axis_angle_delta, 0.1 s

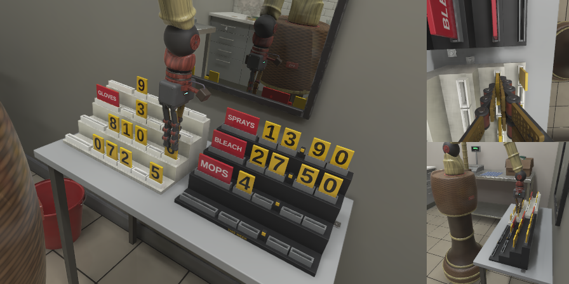R 579 148 866, 0 1 -100, -96 -26 -1, 5. Base. Camera 131 -399 1272, 65 58 -49, 71 -69 13

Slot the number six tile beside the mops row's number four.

position: 0.0 -0.1 2.0; gripper: 0.0
